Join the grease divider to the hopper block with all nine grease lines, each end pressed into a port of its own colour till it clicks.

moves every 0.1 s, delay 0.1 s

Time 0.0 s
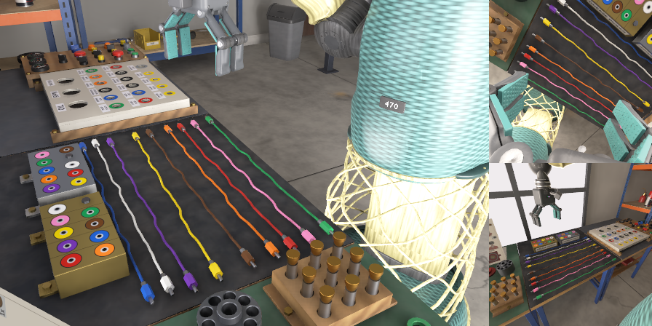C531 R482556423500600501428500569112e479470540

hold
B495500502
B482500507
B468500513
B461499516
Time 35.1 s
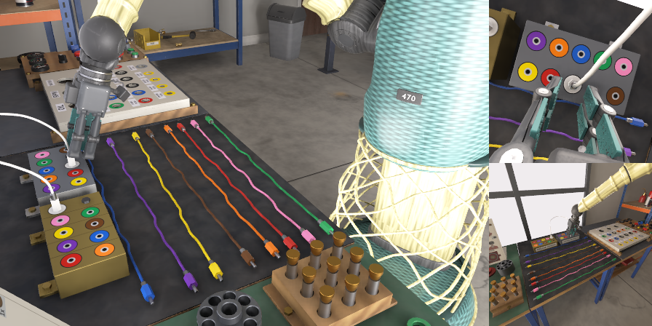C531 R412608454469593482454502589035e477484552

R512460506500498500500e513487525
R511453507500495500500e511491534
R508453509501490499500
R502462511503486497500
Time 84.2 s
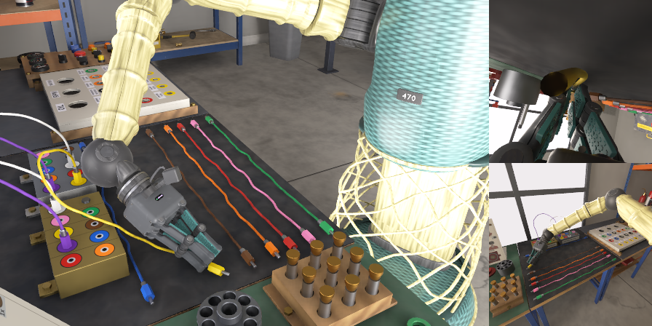C531 R482625386574552457551500586008e455534514

R499477499503499507500
R496470499506497510500
R491465498507495513500e520458488
R488464498508494515500
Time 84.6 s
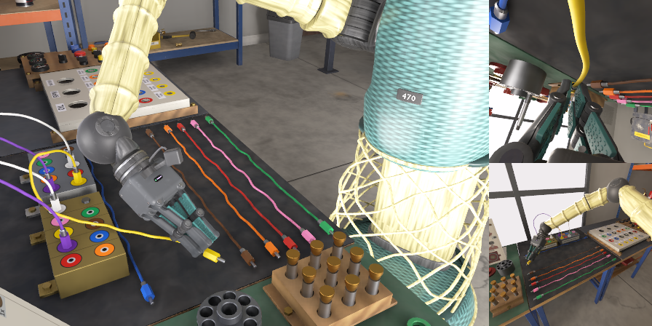C531 R481615386568562462548500588008e459523512

R485464499508493515500
R484465499508491515500
R482467498507490516500
R479468499506489516500
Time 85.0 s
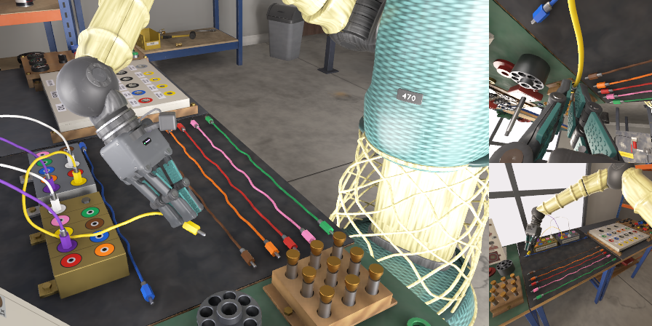C531 R474600386556580477538500592008e470506506

R477468500506489516500
R475470501505490516500e521481486
R474472502504490516500
R473475503504490516500
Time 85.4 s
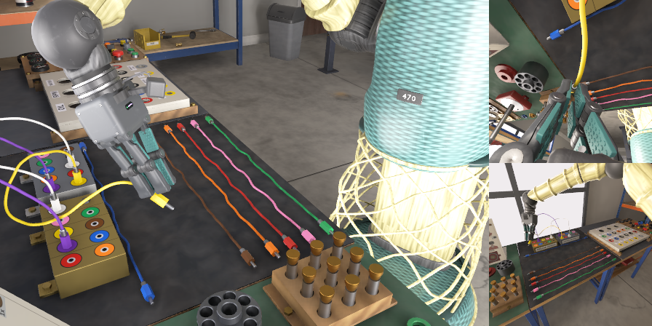C531 R464587386538592491523500597008e480496499

R474478503504489517500
R475483503503489517500
R475487504502490517500
R474493505501490517500
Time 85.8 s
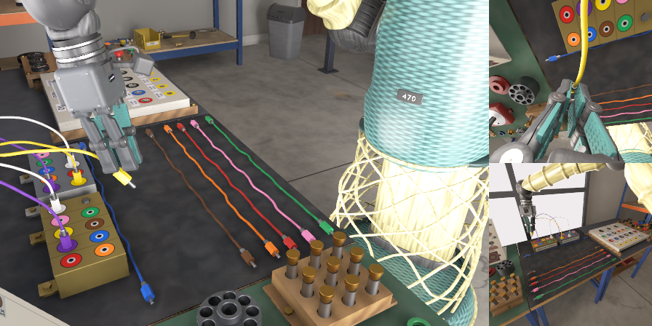C531 R452579387516599499508500600008e488489495

R474496506500489517500e509489501
R475499506500489517500e508489503
R476500507499489517500
R478500506498489517500
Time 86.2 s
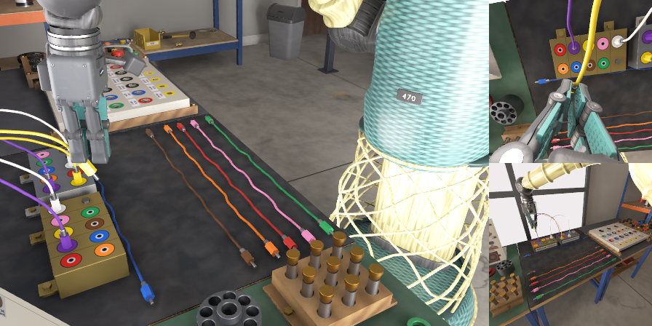C531 R440577390489599499491500600008e493483496

R481500507498489517500
R483501507497490517500
R485503507497489516500
R487505507496488515500
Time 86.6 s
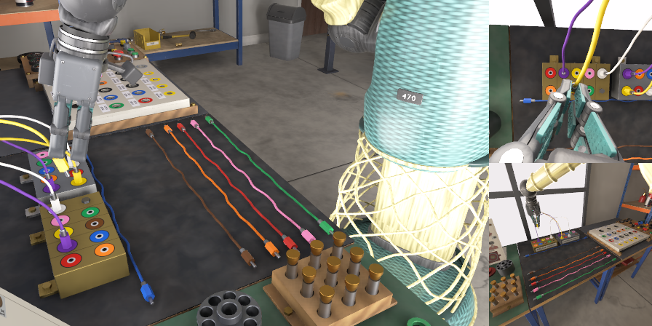C531 R432578393466594491475500597008e499476498

R489513507496487514500e508490507
R491526507496487512500e503496503
R493537506497488507500e499503496
R497543503498491503500e496509489
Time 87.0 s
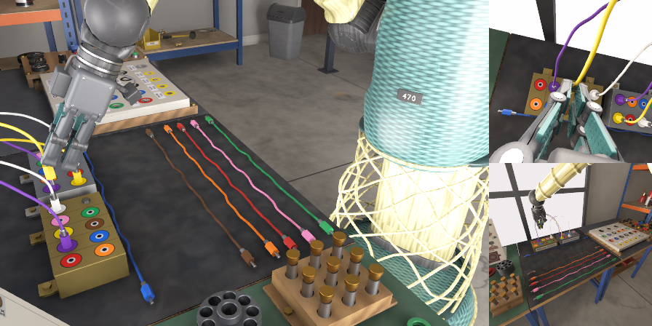C531 R428588396454586479457499590008e500474499

R500541501499495501500e495512486
R500535501
R501525500
R501517500
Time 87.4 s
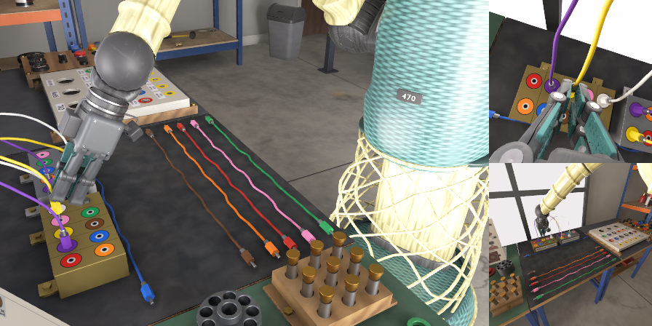C531 R427602396454586476453500588008e499478495

R501509500
hold
hold
R500499500
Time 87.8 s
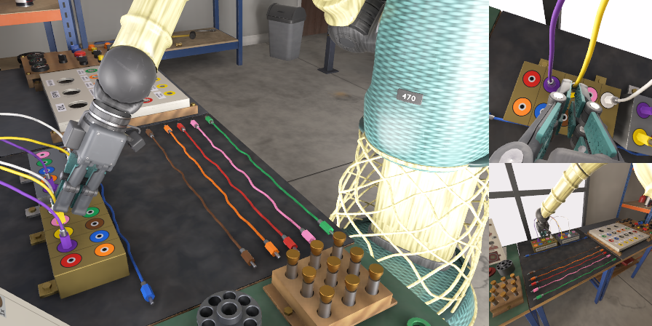C531 R427605396454586476454500589008e500479491

hold
hold
hold
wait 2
R499503501499500498500
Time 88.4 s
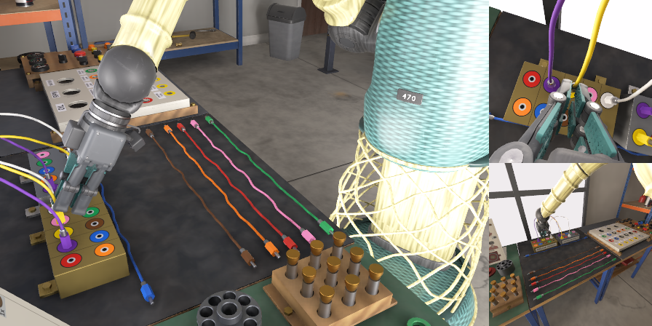C531 R427605396454586476454500589008e500480491

R499507502497500497500
R498508502
R500507500499499499500
R501505499
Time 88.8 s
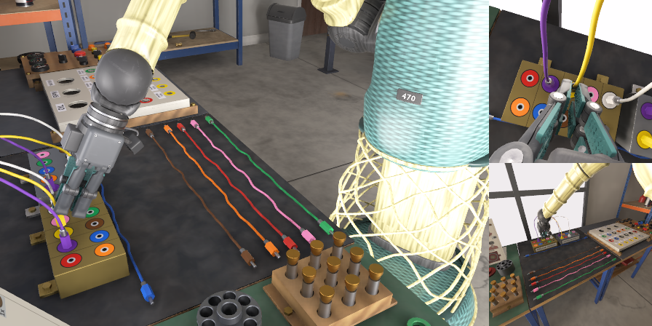C531 R427608397457586474453504588008e496481493

R501505500
R500505500
hold
R500505500
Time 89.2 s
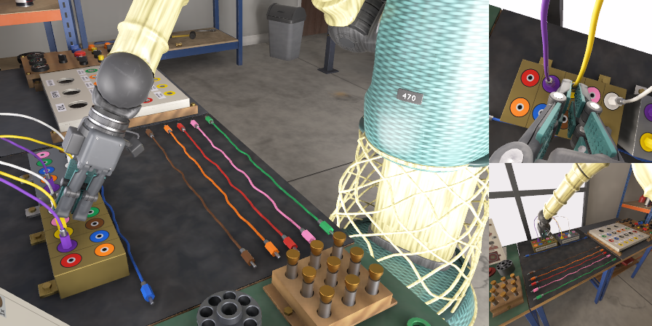C531 R427609397456586473453504588008e497481492

hold
R500504500
R500500500
R500495500
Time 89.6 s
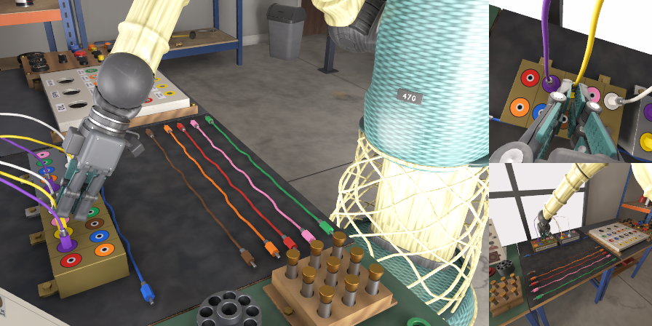C531 R427609397456586473453504588008e497481492

R500491500e495498510
R500489500e497497508
R500493500e499498504
R500498500e500499501
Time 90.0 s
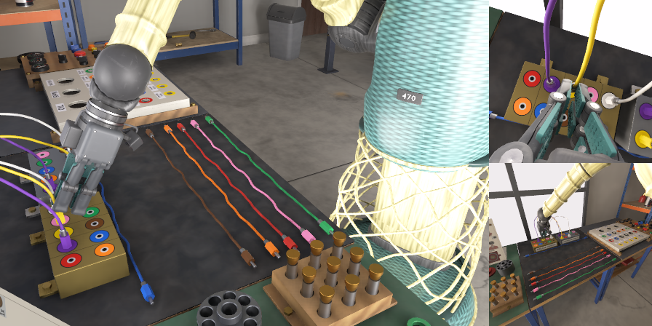C531 R427605397457586473453504588008e496481495

Re501500500
hold
hold
R501503501499501500500
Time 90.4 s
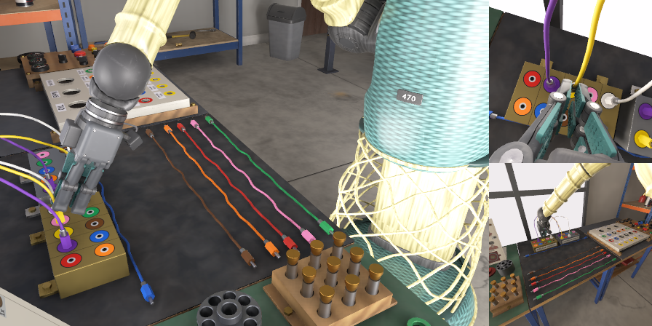C531 R427605397457586473453504588008e496480495

R502507501
R502508501
R501506500
R501506500
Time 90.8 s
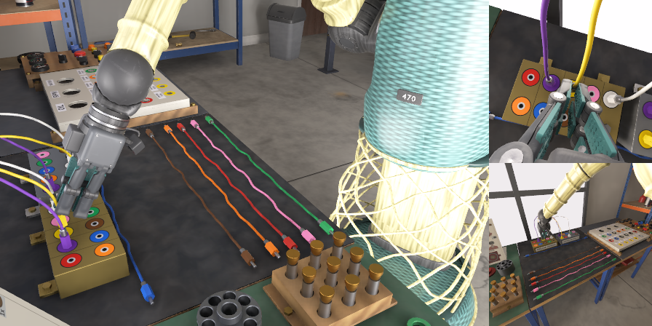C531 R427608397457586473454505589008e497481493

R501506500
R501505500
hold
hold
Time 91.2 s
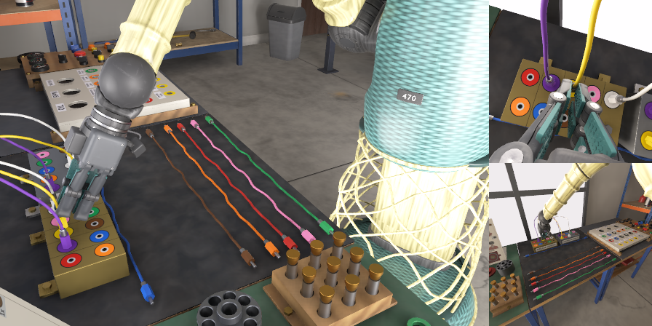C531 R427609397456585473454504589008e498481492

R500500500
R500495500
R500491500
R500489501e498496507
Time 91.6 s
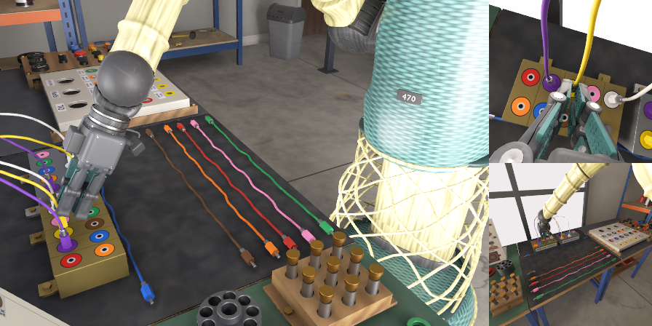C531 R427607397457586473454505589008e497480494

R501493500e499497505
Re500499502
hold
hold
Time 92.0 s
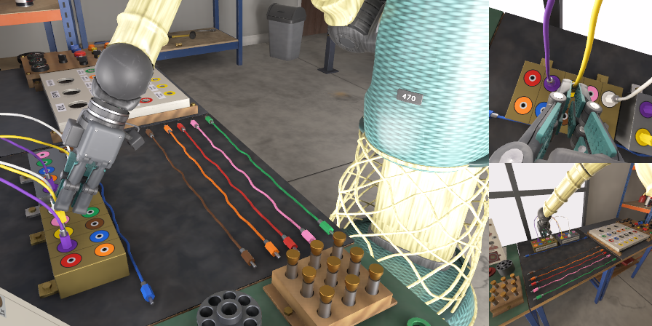C531 R427606397457586473454505589008e497480495

R498503499
R496507498500500501500
R497509498
R499506499
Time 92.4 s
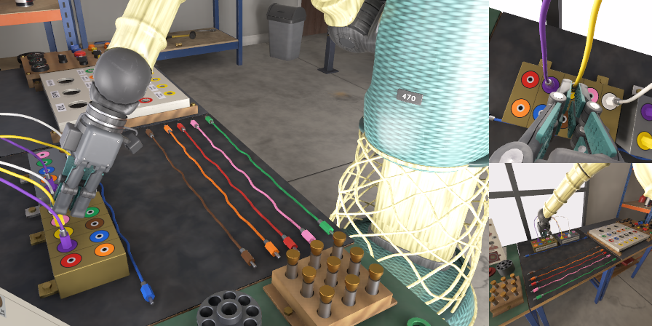C531 R426608397456586473454504589008e497481493

R501505500
R501505501
R501506500
hold
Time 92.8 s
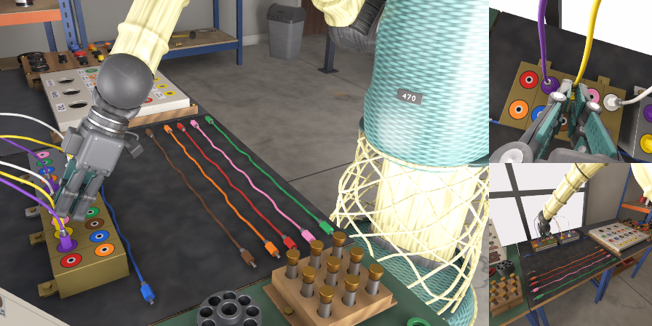C531 R426609397455585472454504589008e498481491

hold
hold
R500501501
R500496501e490501511
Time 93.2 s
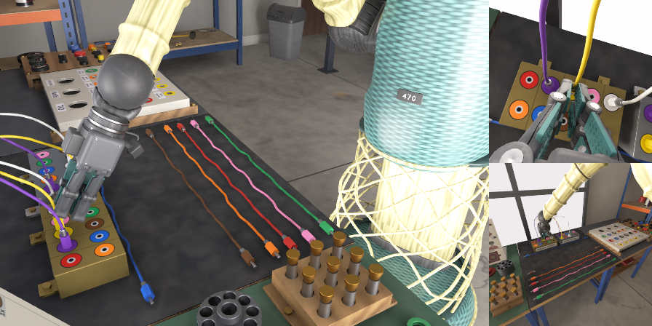C531 R426609397455585473454504588008e498481491

R499491500e491500512
R499489500e497497508
Re500498504
R501498500
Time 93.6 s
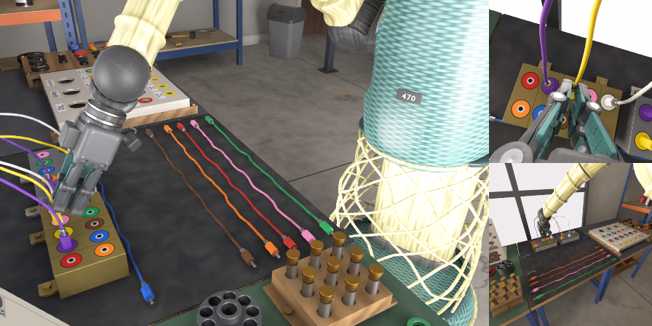C531 R426605397456586473454504589008e496481495

hold
hold
hold
R502503501501500501500
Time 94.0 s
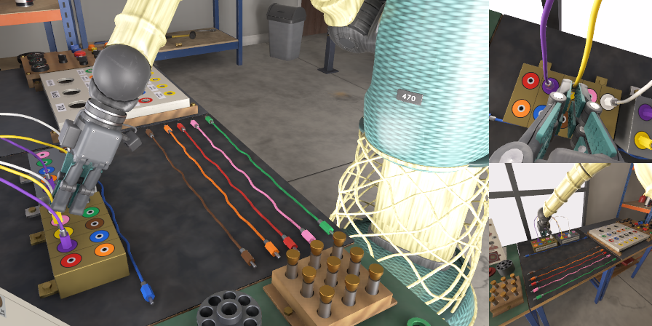C531 R426606397456586473454504589008e496481495

R502507502502500503500
R502507501
R501506500
R500506501
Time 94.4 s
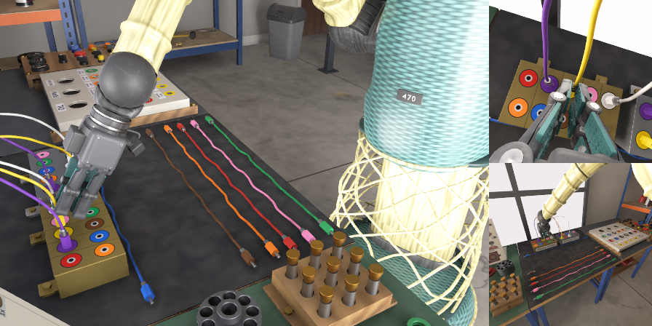C531 R427608397454585475454501589008e499481491

R500506500
R501503499
hold
R500501500
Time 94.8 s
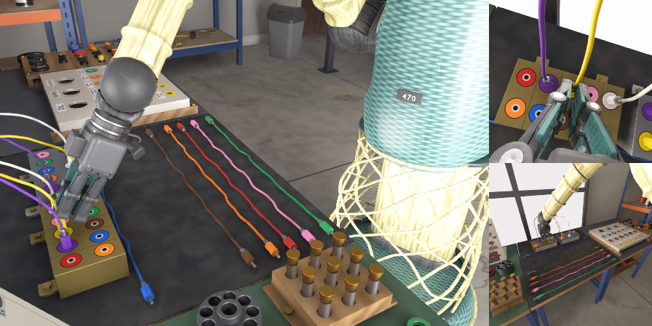C531 R427610397454585475454501589008e500481489

hold
R500502500
R500504500
R500507500
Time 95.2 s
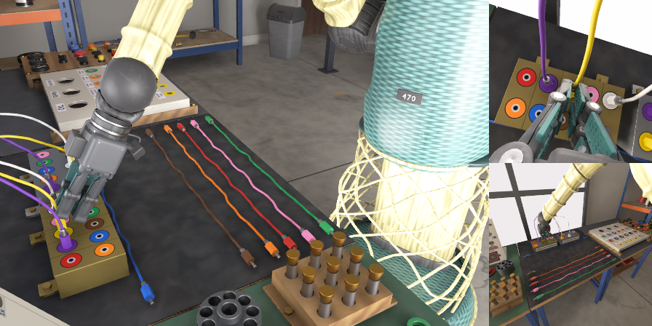C531 R427610397454585474454501589008e500481489

R500509500
R501509500
R501510500
R500510500
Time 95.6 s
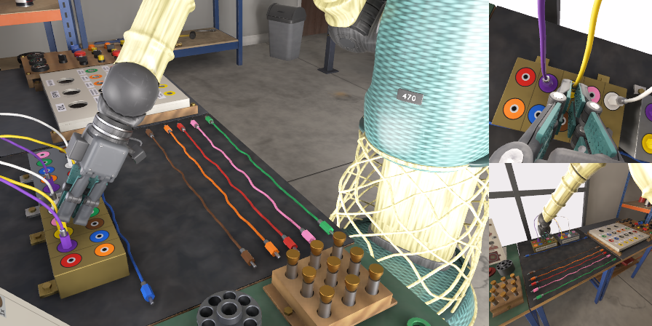C531 R427611397453584474454502589008e501481487

R500510500
R500508500
R500509500
R500510500
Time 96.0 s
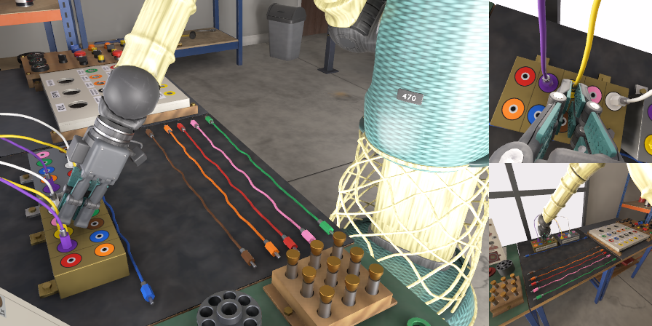C531 R427613397453584474454501589008e502482485

R500511501
R500512501
R500513501
R500514501
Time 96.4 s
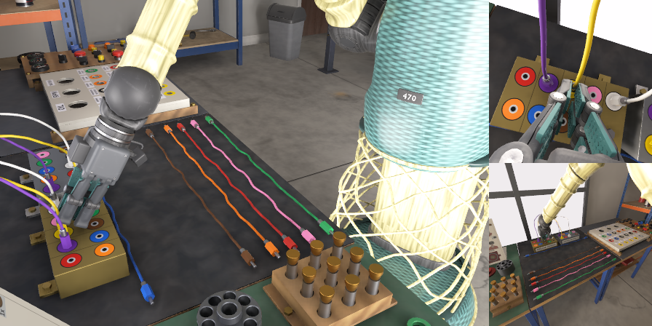C531 R427613397452584473454502589008e503482484

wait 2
R500513500
hold
R500512500
R500507501
R500502501
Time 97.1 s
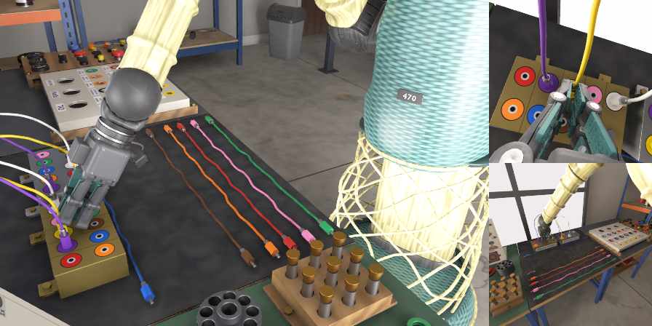C531 R427613397452584473454502589008e503482485

R500499501
R500497501
hold
hold
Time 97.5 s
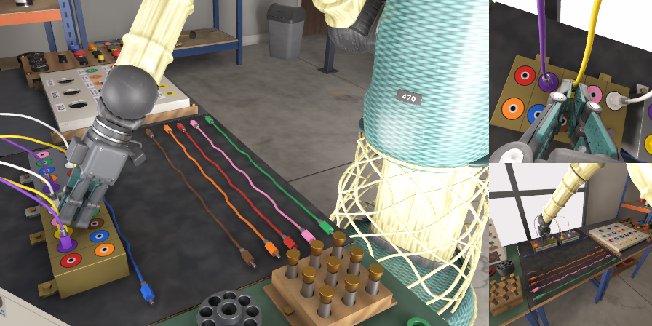C531 R427613397454585475453501588008e500482488

R501499500
hold
hold
hold
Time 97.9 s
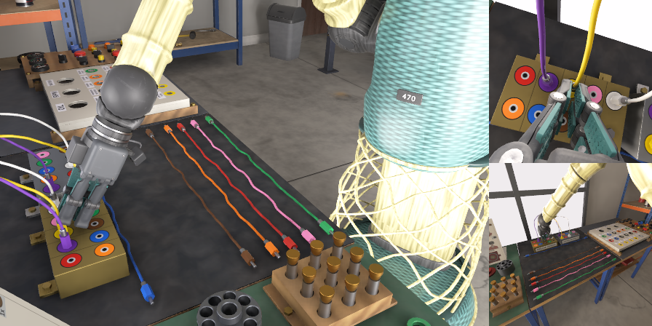C531 R427613397454585475454501589008e500482487

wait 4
R500499500500500500523
hold
hold
hold
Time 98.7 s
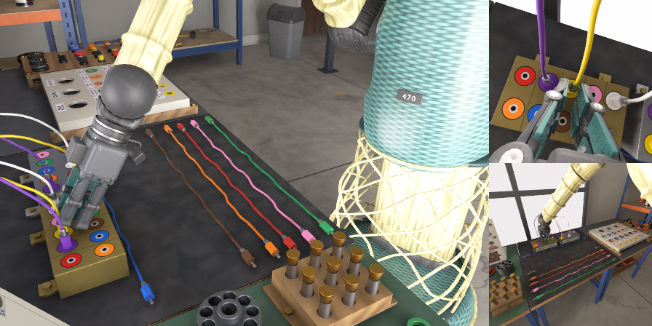C531 R427613397454585475454502589032e500482487

R502499501
R506492503
R512484506501499500500
R518477508501495499500
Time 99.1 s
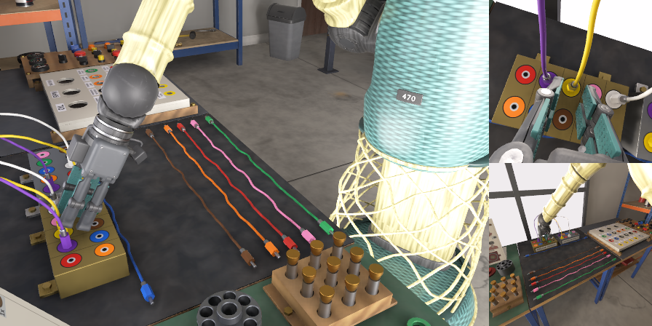C531 R428611398454585475453501588031e502479489

R520476507502491498500
R517482503503487497500
R514490497504484496500
R511496493504483495500e459519538
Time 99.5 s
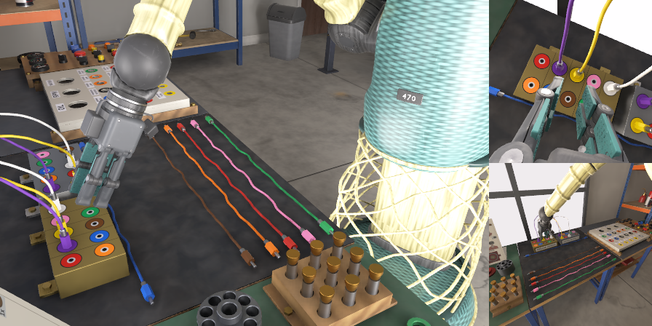C531 R436602400461587471441500580031e496476504

R509498491504482495500e459525532
R509499488504482495500e465526522
R511499485505482496500e471525512
R513500484505483496500e477524506
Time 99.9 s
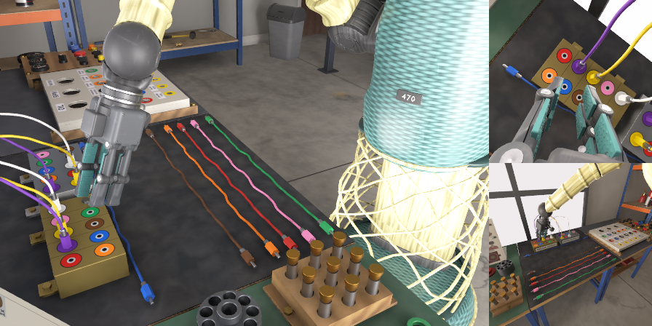C531 R441601396475592469422500562031e481486513

R514500484505483496500e481524501
R514500484505482497500e484523497
R514499483505482498500e488520492
R514500483506483498500e491519488
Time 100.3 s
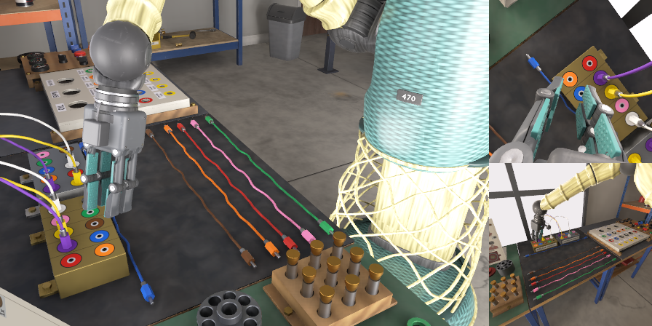C531 R446601389488595471408500539031e474496512

R514501483506483498500
R514503482506483498500
R514505482506483499500
R514508483506483500500
